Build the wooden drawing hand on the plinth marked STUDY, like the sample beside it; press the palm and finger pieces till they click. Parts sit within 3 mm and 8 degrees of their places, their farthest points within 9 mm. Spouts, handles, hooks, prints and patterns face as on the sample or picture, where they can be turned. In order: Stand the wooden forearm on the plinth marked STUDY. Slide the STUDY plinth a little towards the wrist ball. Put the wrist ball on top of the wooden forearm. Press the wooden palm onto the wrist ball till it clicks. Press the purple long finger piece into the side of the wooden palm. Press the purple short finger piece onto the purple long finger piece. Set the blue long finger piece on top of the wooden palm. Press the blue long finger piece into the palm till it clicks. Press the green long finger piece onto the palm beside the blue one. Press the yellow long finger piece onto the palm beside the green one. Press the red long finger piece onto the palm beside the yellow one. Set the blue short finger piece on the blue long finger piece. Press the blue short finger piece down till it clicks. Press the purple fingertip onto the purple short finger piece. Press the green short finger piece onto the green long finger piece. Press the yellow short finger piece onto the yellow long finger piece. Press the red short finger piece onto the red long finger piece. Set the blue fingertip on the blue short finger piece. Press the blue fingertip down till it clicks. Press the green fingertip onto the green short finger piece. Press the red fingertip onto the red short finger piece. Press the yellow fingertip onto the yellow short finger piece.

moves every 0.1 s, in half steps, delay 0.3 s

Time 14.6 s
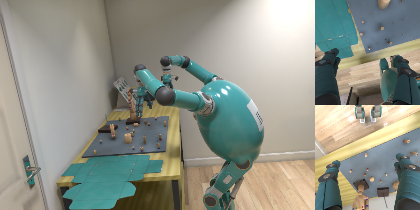C514 R506609741500600500457500410126t500425646i512574647m488574647e543565805 L468608657500600501543500590126t500575645i512426647m488426647e497576594

hold
R500492500e492508501 L502492500
R502476498500500502500e484514499 L502474500500500502500e500486498
R504456498502500504500e482506496 L504456498e498476498
R504444498e487494491 L504446498502500502500e500466500
R504444498e495486488 L502448500e500464502
R502458500500500500500e501486490 L502460500e500468502
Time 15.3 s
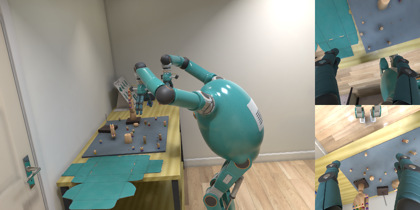C514 R507604740499600500457500410126t500425646i512574647m488574647e541566805 L468602657499600501543500590126t500575645i512426647m488426647e497573594

R500466500e507484489 L500466500e502468500
R498468500e511484487 L498468500e502468502
R496478502500500498500e515490485 L496478500498500498500e500474504
R494500505498500496500e505510489 L494500503498500496500e491496509
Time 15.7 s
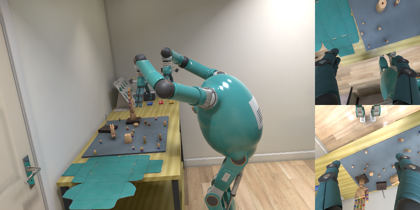C514 R507593740498600501457500410126t500425646i512574647m488574647e541563802 L469592657498600502543499590126t500575645i512426647m488426647e498566594

R492510505498500496500e498520496 L492512503e489510507
L494514503
L500496500500500500500
hold
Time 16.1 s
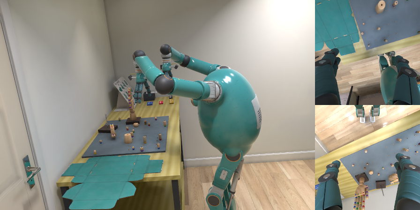C514 R506592741501600499457500410126t500425646i512574647m488574647e542564800 L468591657500600501543500590126t500575645i512426647m488426647e496564596

R504496498
E490498
E466492
E434485
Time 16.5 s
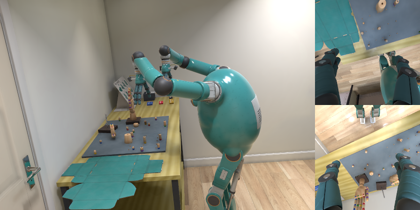C514 R506591741500600499457500410126t500425646i512574647m488574647e542564800 L468590657500600500543500590126t500575645i512426647m488426647e496564596

E400477
E373471
E357467
E353466
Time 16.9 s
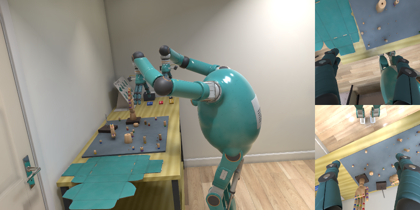C514 R506591741500600499457500410126t500425646i512574647m488574647e542564800 L468590657500600500543500590126t500575645i512426647m488426647e496564596

E361468
E382473
E413480
E449489
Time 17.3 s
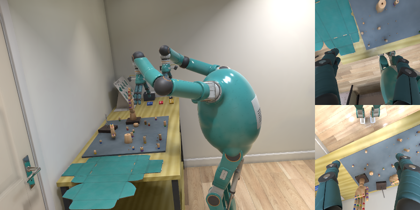C514 R506591741500600499457500410126t500425646i512574647m488574647e542564800 L468590657500600500543500590126t500575645i512426647m488426647e496564596

hold
hold
hold
hold
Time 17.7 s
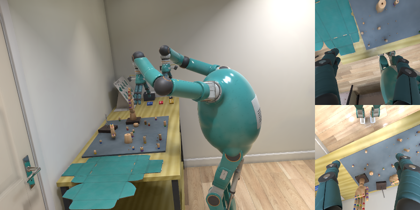C514 R506591741500600499457500410126t500425646i512574647m488574647e542564800 L468590657500600500543500590126t500575645i512426647m488426647e496564596

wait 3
B500499504
B499498510
L500500500 B498496518
B498495525
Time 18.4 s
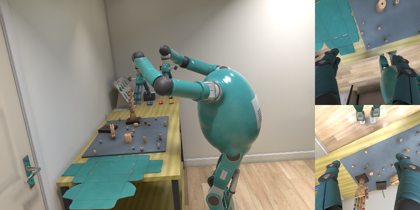C514 R506591740500600499457500410126t500425646i512574647m488574647e542564800 L468590657500600500543500590126t500575645i512426647m488426647e497564595

B497493531
B497492537
B496491544
B496489550
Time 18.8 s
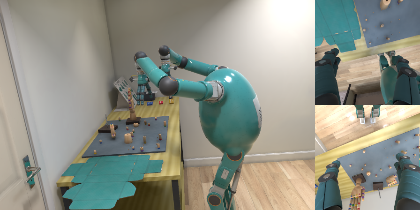C514 R505591736500600499464500407126t500425646i512574647m488574647e536564798 L473590650500600501536500593126t500575645i512426647m488426647e506564591

B496488555
B495487561
B495486566
B495485570
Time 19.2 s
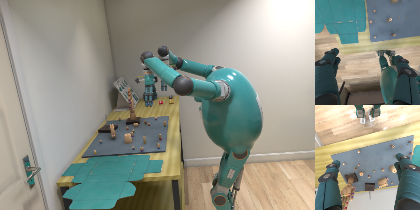C514 R504591727500600500478500403126t500425646i512574647m488574647e526564793 L484590637500600501522500597126t500575645i512426647m488426647e525564584

B494484574
B494483577
B494483580
B494482582
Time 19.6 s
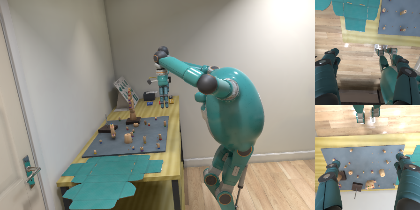C514 R503591714501600500498500400126t500425646i512574647m488574647e512564783 L503590622500600501502499600126t500575645i512426647m488426647e554564578

B494482584
B494482585
B493482585
B493481586
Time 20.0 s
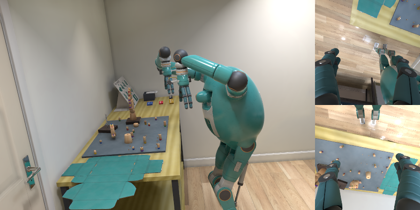C514 R507591699501600500523500403126t500425646i512574647m488574647e498564768 L529590610499600500477499597126t500575645i512426647m488426647e590564580

B494481585
B494482584
B494483581
B494483580
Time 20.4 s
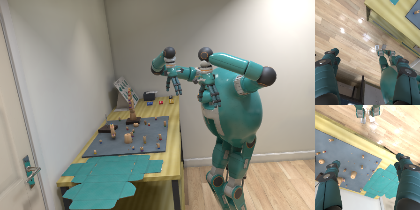C514 R515591685501600500547500412126t500425646i512574647m488574647e488564749 L559590605499600500453499588126t500575645i512426647m488426647e625564591

B494483576
B494484573
B495485569
B495486564
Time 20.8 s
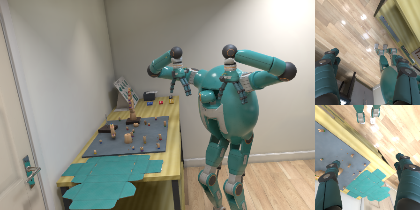C514 R525591674501600500566500425126t500425646i512574647m488574647e484564730 L587590606499600500434499575126t500575645i512426647m488426647e654564609

B495487559
B496489554
B496490549
B496491543
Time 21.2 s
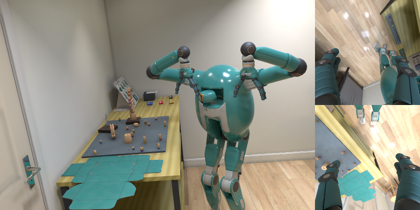C514 R534591667501600500580500440126t500425646i512574647m488574647e484564714 L608590613499600500420499560126t500575645i512426647m488426647e674564628

B497492537
B498493530
B498495523
B498497516
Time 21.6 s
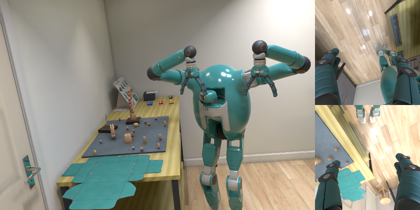C514 R542591664501600500587500451126t500425646i512574647m488574647e485564703 L623590619499600500413499549126t500575645i512426647m488426647e686564643

B499498509
hold
hold
R477510505500504500500t500502500i500498500m500498500e478490522
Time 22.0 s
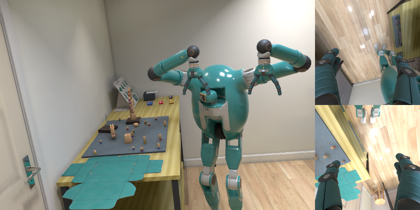C514 R545591663501600500590500455126t500425646i512574647m488574647e486564699 L628590623499600500410500545126t500575645i512426647m488426647e690564650

R453522514497508501500t500511500i500489500m500489500e455478548
R425532524497512501500t500512500i500488500m500488500e436472574
R408540529497516501500t500510499i500489499m500489499e431486583
R402544529497520503500t500507499i500490499m500490499e434506581
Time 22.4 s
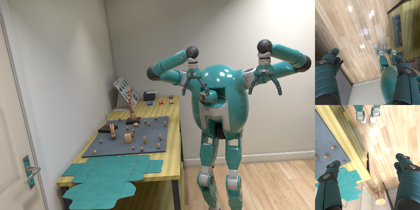C514 R540594664500600500588500453124t500429646i512570647m488570647e482562704 L628590622499600500410499545126t500575645i512426647m488426647e690564650

R402544529494522504500t500506500i500489500m500489500
R402546529494526504500t500506500i500488500m500488500
R402544529496528505500t500506500i500487500m500487500
R402544529496528505500t500507500i500488500m500488500
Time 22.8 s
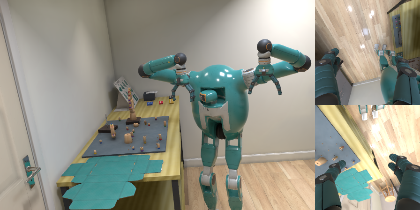C514 R520603670498600497581500441097t500441645i512555646m488555646e467562722 L628590622499600500410500545126t500575645i512426647m488426647e690564650

R404546530496528505500t500508500i500495500m500495500
R404546530496530507500t500509500i500495500m500495500
R405546528496532507500t500509500
R405546528496532507500t500505500i500499500m500499500e485508571
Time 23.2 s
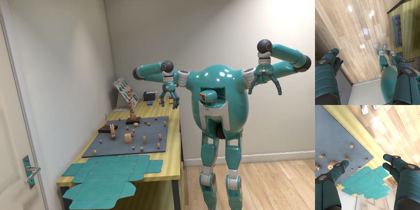C514 R499612675494600494566499425076t500449646i512542647m488542647e458567739 L628590622499600500410499545126t500575645i512426647m488426647e690564650

R405546528496530507500t500507499i500492499m500492499
R404546530498530508500t500502500i500499500m500499500
R405546528498530508500t500510499i500492499m500492499
R405548528498528508500t500501500i500502500m500502500
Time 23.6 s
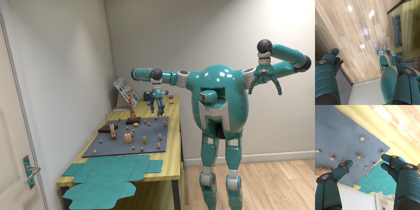C514 R478623681488599493547500412065t500457645i512539646m488539646e455570754 L628590622499600500410500545126t500575645i512426647m488426647e690564650

R407548528498526508500
R407550528498524508500i500504501m500504501
R407550527498524506500
R410552525500520506500
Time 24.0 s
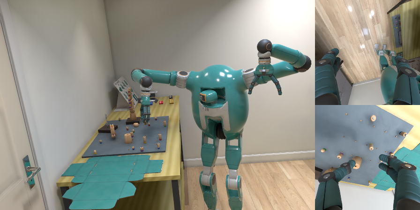C514 R457633687481598495527500404058t500461645i512536646m488536646e454572764 L628590622499600500410500545126t500575645i512426647m488426647e690564650

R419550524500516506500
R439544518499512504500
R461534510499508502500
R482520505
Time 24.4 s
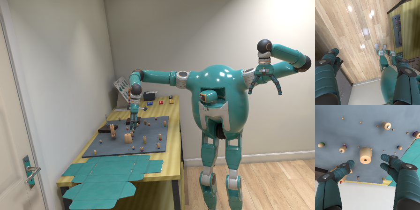C514 R438644693477597497512500401061t500460645i512539647m488539647e454575769 L628590622499600500410500545126t500575645i512426647m488426647e690564650

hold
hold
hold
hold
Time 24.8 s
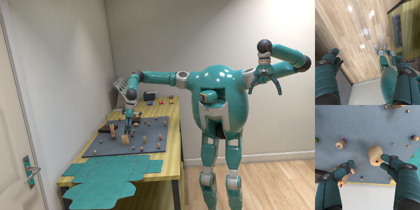C514 R432649694476597498509500400062t500460645i512539647m488539647e454577769 L628590622499600500410500545126t500575645i512426647m488426647e690564650

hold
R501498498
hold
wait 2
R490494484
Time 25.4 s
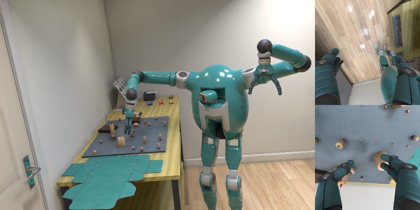C514 R433649694476597498509500400062t500460645i512539647m488539647e454577769 L628590622499600500410500545126t500575645i512426647m488426647e690564650

R477486467
R464486448
R458492442
R466508455
